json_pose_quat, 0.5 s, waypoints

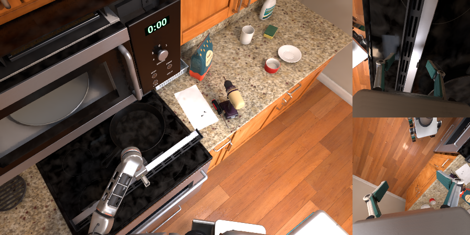R 453 -288 530, 0 0 -100, 0 100 0, 144. L 351 578 38, 1 0 -100, 71 71 0, 101. Camera 58 347 1276, 46 7 -89, 13 -99 -1
{"right": {"position": [0.453, -0.288, 0.530], "rotation": [0.000, 0.000, 1.000, 0.000], "gripper": 0.144}, "left": {"position": [0.351, 0.578, 0.038], "rotation": [0.003, 0.383, 0.924, 0.000], "gripper": 0.101}}

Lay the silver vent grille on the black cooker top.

{"right": {"position": [0.453, -0.289, 0.530]}, "left": {"position": [0.342, 0.569, 0.113], "rotation": [0.034, 0.382, 0.920, 0.077]}}
